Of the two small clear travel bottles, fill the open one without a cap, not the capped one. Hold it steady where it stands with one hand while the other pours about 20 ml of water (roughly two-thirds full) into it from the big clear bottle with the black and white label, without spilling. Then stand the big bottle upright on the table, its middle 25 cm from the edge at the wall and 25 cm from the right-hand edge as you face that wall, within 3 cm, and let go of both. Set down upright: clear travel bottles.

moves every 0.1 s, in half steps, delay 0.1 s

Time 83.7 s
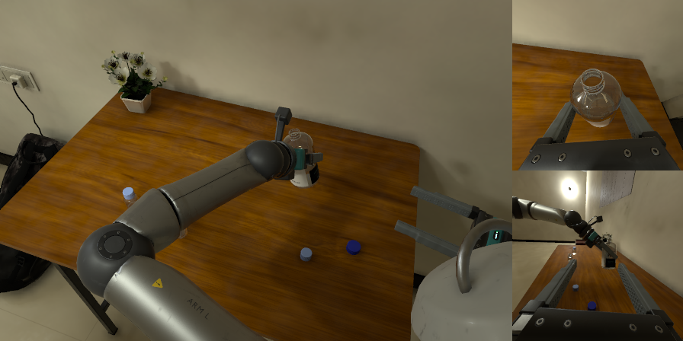C548 R569634347415504553553500585080e671630271 L533653396537563569593478470067e465605308

L522526524510500529500
L521530520509500523500
L518538515504500514500
L515540510
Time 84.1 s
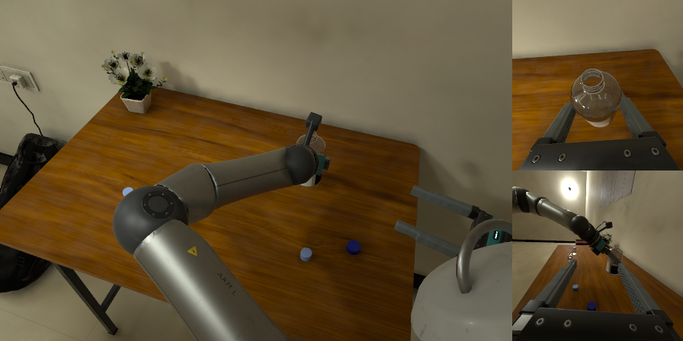C548 R569634347415504553553500585080e671630271 L537660401524564573595499469067e474601317

L511536507
L508526505
L504512502
hold
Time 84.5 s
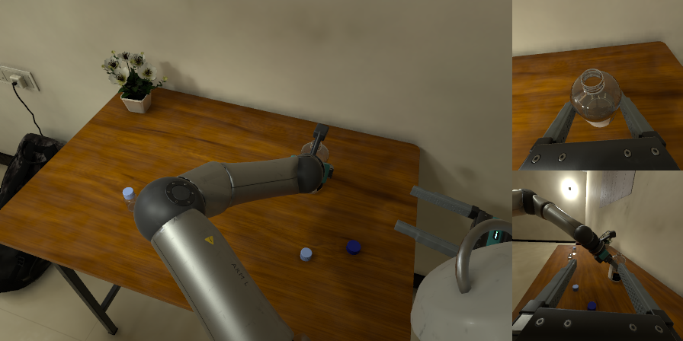C548 R569634347415504553553500585080e671630271 L540667402524565573595500469067e476603320

hold
hold
hold
hold
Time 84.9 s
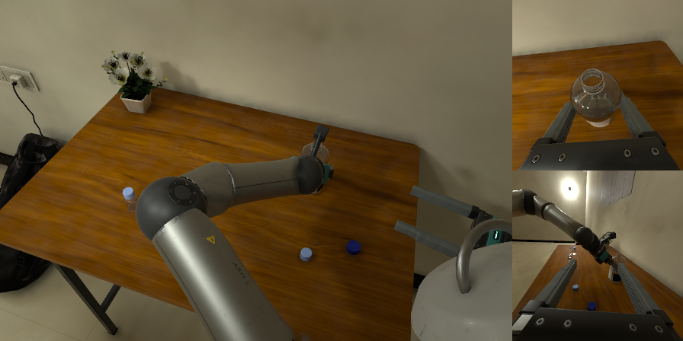C548 R569634347415504553553500585080e671630271 L540667402524565573595500469067e476603319

hold
hold
hold
L503502498
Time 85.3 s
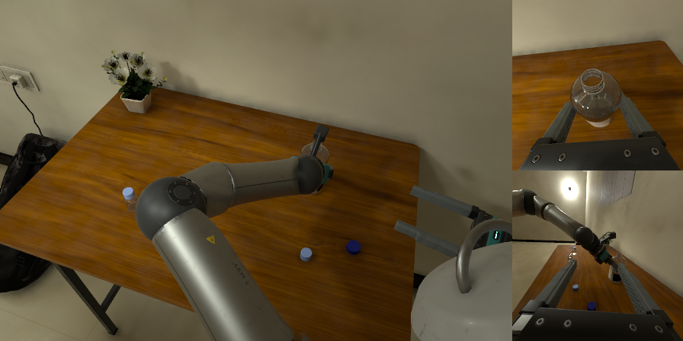C548 R569634347415504553553500585080e671630271 L540667402524565573595500469067e476603319

L503506498e507494503
L503510498e509490504
L502508499e507494503
L500510500
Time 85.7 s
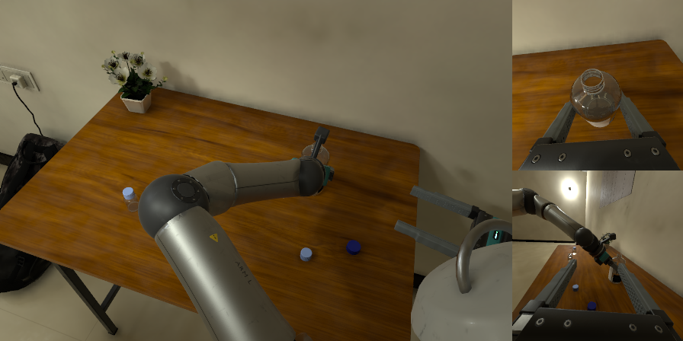C548 R569634347415504553553500585080e671630271 L540669402524565573595500469067e478602320

L500510500
L500500500
hold
hold
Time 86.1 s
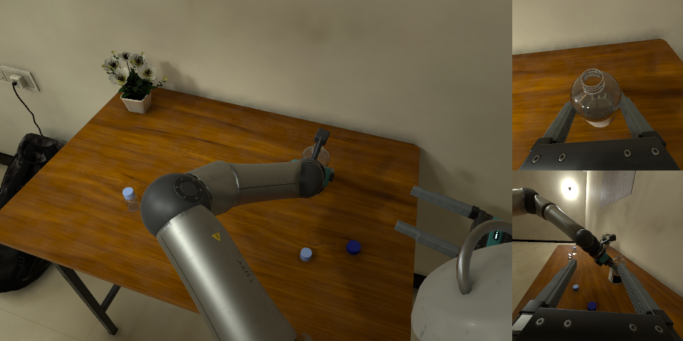C548 R569634347415504553553500585080e671630271 L540669402524564573595500469067e478602320

hold
hold
hold
L500500500500500500513
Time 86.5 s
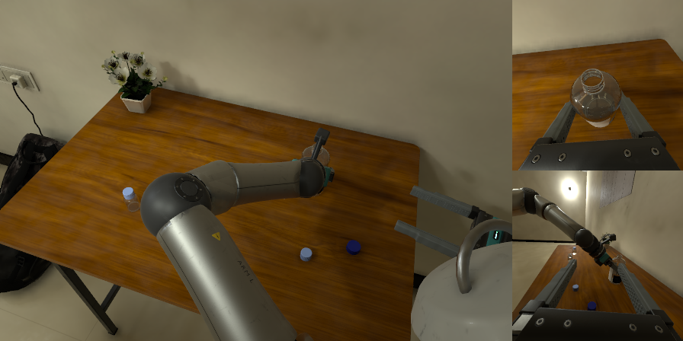C548 R569634347415504553553500585080e671630271 L540669402524564573595500469067e478602320

hold
hold
hold
L499500498
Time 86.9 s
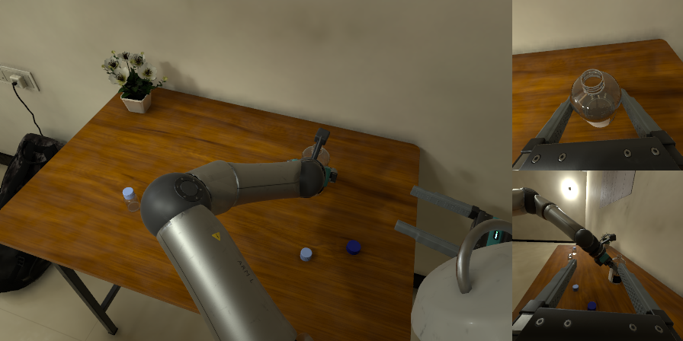C548 R569634347415504553553500585080e671630271 L540669402524564573595500469080e478602320

L497492490
L493484481
L487468463
L482452448
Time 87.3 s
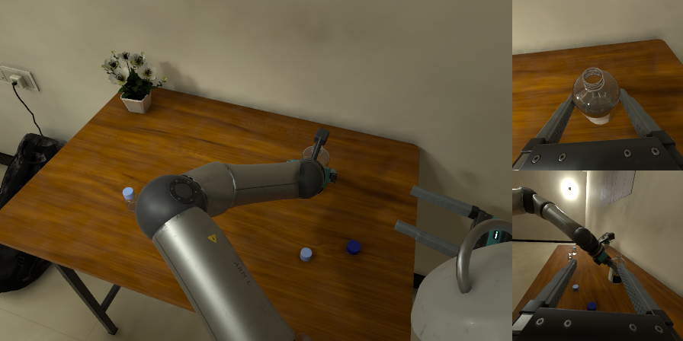C548 R569634347415503553553500585080e671630271 L539666399524564573595500469080e474601317

L480440435
L479436431
L481432434
L483434445
